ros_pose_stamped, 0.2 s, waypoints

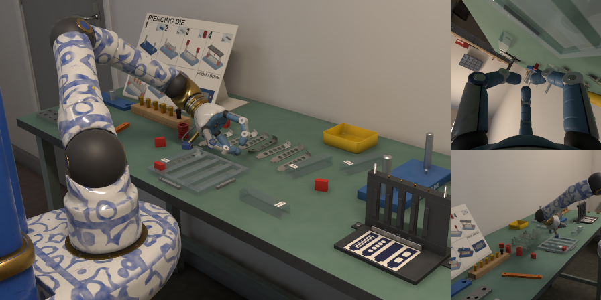R 474 54 77, 4 -87 -49, 100 7 -5, 17, tips 0 -17 133, 15 8 133, -14 8 133. Base. Camera -448 -943 663, 61 69 -40, 74 -67 -4
pose: {position: {x: 0.4744, y: 0.0542, z: 0.0771}, orientation: {x: 0.578, y: 0.639, z: -0.361, w: 0.357}}
gripper: {position: 0.0174}
thumb: {thumb_x: 0.0000, thumb_y: -0.0169, thumb_z: 0.1326}
index: {index_x: 0.0145, index_y: 0.0080, index_z: 0.1326}
middle: {middle_x: -0.0145, middle_y: 0.0080, middle_z: 0.1326}
base: {forward: 0.0000, left: 0.0000, turn_left: 0.000}

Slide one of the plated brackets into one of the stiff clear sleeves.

pose: {position: {x: 0.5201, y: 0.1860, z: 0.0966}, orientation: {x: 0.335, y: 0.892, z: -0.243, w: 0.181}}
gripper: {position: 0.0175}
thumb: {thumb_x: 0.0000, thumb_y: -0.0169, thumb_z: 0.1327}
index: {index_x: 0.0144, index_y: 0.0082, index_z: 0.1318}
middle: {middle_x: -0.0144, middle_y: 0.0082, middle_z: 0.1318}
base: {forward: 0.0000, left: -0.0004, turn_left: 0.000}
